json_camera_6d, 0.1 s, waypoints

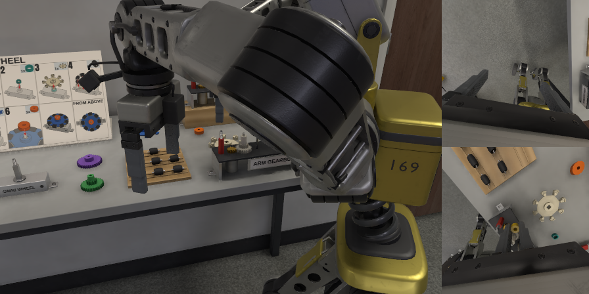R -3 -85 1014, 0 89 45, 5 -45 89, 16. L -98 26 572, 1 89 46, 28 -44 85, 110. Base. Camera 542, 0 -89 -46
{"right": {"position": [-0.003, -0.085, 1.014], "rotation": [-0.999, -0.018, 0.042, 0.046, -0.453, 0.890], "gripper": 0.016}, "left": {"position": [-0.098, 0.026, 0.572], "rotation": [-0.961, -0.122, 0.248, 0.276, -0.443, 0.853], "gripper": 0.110}, "base": [0.000, 0.000, 0.000]}

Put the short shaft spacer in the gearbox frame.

{"right": {"position": [-0.003, -0.085, 1.014], "rotation": [-0.999, -0.020, 0.042, 0.046, -0.454, 0.890], "gripper": 0.000}, "left": {"position": [-0.098, 0.027, 0.572], "rotation": [-0.961, -0.123, 0.247, 0.276, -0.443, 0.853], "gripper": 0.110}, "base": [-0.023, 0.000, -0.010]}
